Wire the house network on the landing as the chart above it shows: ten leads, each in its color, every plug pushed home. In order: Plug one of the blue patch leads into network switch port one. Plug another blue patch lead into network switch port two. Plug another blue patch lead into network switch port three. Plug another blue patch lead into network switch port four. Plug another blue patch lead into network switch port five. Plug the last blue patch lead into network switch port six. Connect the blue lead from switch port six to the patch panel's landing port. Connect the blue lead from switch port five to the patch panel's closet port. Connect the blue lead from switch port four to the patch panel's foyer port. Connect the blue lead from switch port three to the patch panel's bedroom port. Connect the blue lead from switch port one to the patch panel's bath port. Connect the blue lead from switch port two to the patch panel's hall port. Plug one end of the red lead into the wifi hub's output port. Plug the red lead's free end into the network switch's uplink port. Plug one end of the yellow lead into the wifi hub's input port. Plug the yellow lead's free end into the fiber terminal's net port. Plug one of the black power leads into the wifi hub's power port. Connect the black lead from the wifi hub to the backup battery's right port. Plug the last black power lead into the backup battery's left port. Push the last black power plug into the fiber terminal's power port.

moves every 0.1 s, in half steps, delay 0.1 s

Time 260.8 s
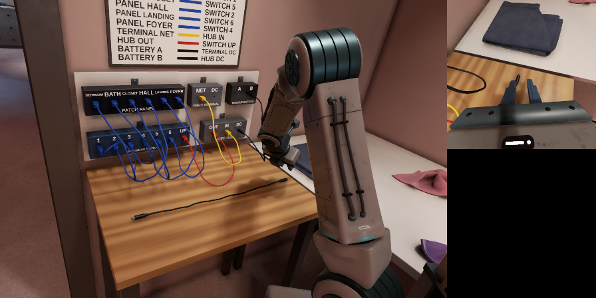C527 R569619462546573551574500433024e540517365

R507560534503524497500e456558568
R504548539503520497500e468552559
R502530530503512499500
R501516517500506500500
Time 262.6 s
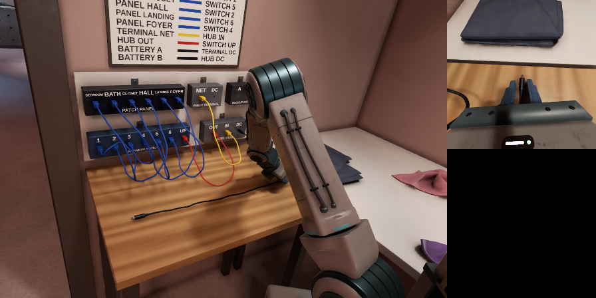C527 R572637472555571544563500422024e528533384

hold
hold
hold
R497498497
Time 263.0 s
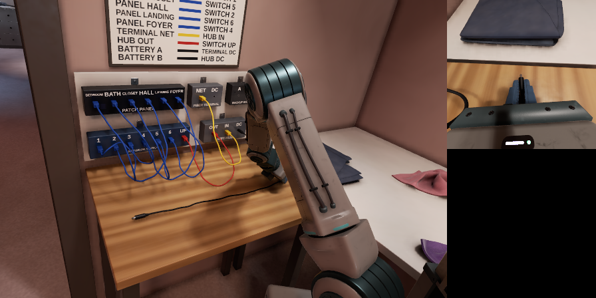C527 R572637472555571544563500422011e528534384

R489492482500496500500
R479484463500492500500
R464468445500486500500
R453454440500480500500
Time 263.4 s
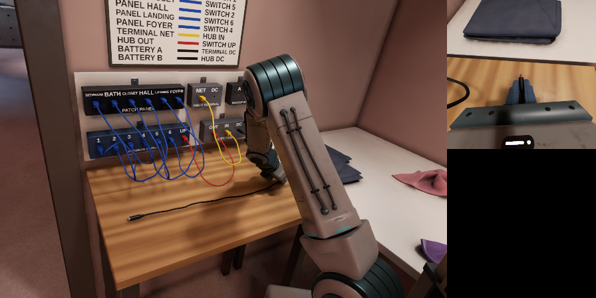C527 R568635467553571547566500425011e526531380

R450438462499468502500
R450426498497458503500e563440439
R456416538495448503500e592446464
R459410564494444504500e601460481
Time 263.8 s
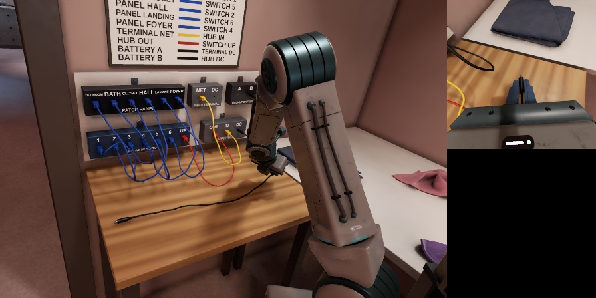C527 R558621462539572558583500444011e531520365

R461412571495446503500e593472493
R464416568497450501500
R465418566499452502500
R464416568501450503500
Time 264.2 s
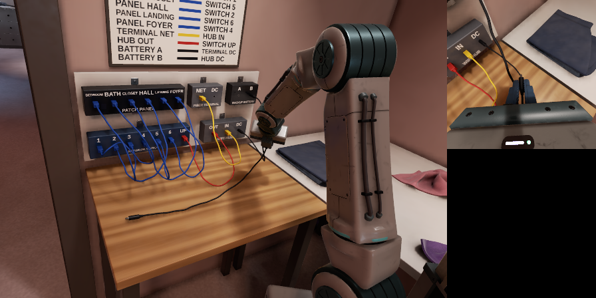C527 R550603475515574565598499479011e551513363

R462410569504450501500
R459406571504450501500
R459410573504450501500
R458414574506450502500
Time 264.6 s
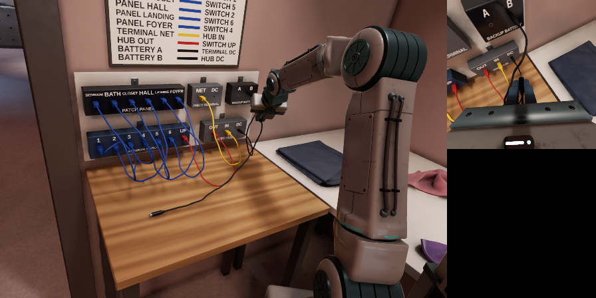C527 R542584490491573567599500514011e565514368

R458434574505456504500
R461466571505464504500
R465502566504472501500
R466524556502480501500
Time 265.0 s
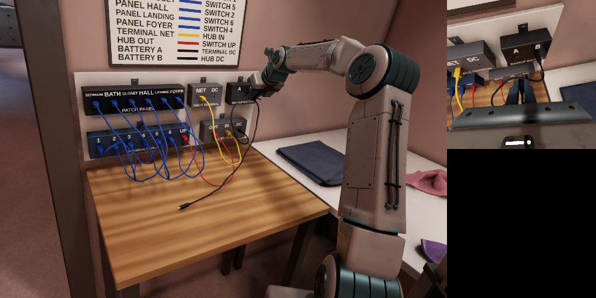C527 R533572505470571564591500542011e574522381

R473528542502488501500
R485520525
R494510511
R497504503500500500500
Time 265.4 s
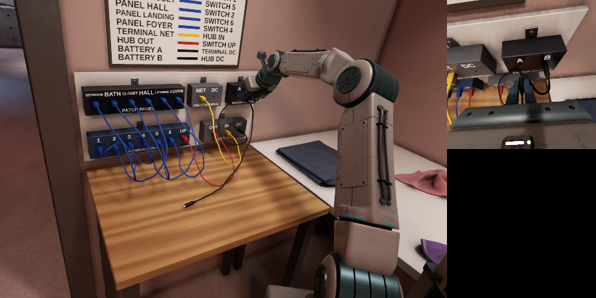C527 R529577512465570562587500549011e575530392

hold
hold
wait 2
R499496504
R498492506502500501500
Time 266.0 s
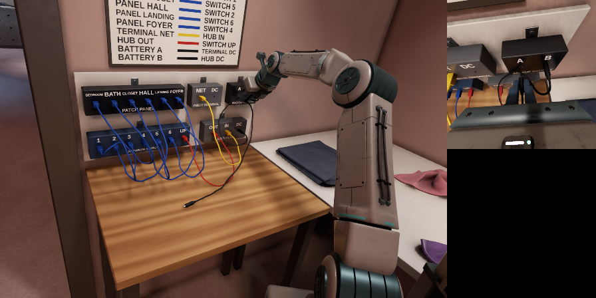C527 R529578513465571562587500549011e574531393

R497492508
R499494510
R496496511
R494498511
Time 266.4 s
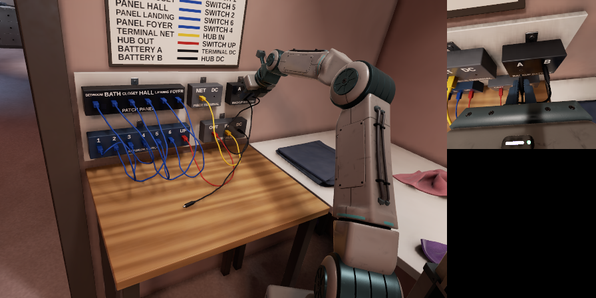C527 R528576514465570562587500549011e574532394

R495498509
R495500509
R494502511
R494502513
